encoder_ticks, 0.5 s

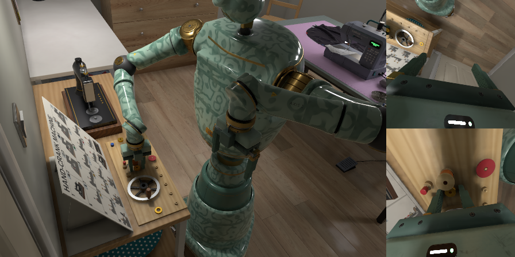R joints 63 38 -96 102 82 -84 23, 388 -162 24, 1 1 -100, -96 29 -1, 38. L joints 138 63 -115 131 147 -107 98, 338 258 381, 0 0 -100, 0 100 0, 110. Torso joints 363. Base. Camera 802 599 940, -53 -57 -63, -77 64 7
2765,2479,956,3214,2976,1093,2308,38,3620,2759,742,3543,3715,832,3167,110,363,0,0,2048

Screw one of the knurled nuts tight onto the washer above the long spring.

2765,2480,956,3214,2977,1092,2307,16,3620,2759,742,3543,3715,832,3167,110,363,0,0,2048
